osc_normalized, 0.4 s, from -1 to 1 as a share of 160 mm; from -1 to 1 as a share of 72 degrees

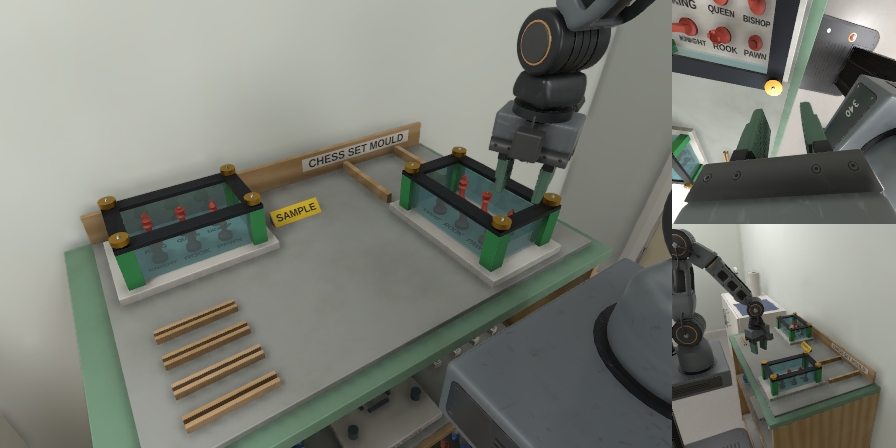R 318 -62 190, 0 0 -100, -92 -39 0, 39. Base. Camera 11 418 495, 70 -41 -58, -52 -85 -1

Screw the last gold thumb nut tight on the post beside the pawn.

done
